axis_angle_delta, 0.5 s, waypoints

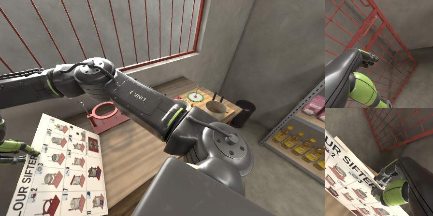R 540 -1 255, -17 -44 -88, 29 83 -47, 0, tips 17 40 124, 24 53 126, 7 51 125, -10 43 56, -22 42 50. L 375 345 415, 1 0 -100, -98 -17 -1, 96, tips 15 12 123, 21 -106 124, 4 -106 125, -13 -107 122, -28 -104 102. Base. Head -58 42. Camera 68 -68 643, 39 -63 -67, -85 -53 0

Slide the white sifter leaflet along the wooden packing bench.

right position: 0.0 0.0 0.1; rotation: -0.42 -0.03 0.91 0.1; thumb: 0.0 0.0 0.0; index: 0.1 -0.1 -0.1; middle: 0.0 0.0 0.1; ring: 0.0 0.0 0.0; little: 0.1 0.0 0.1
left position: 0.0 0.0 0.0
base: 0.0 0.0 0.0
head: 0.1 0.0
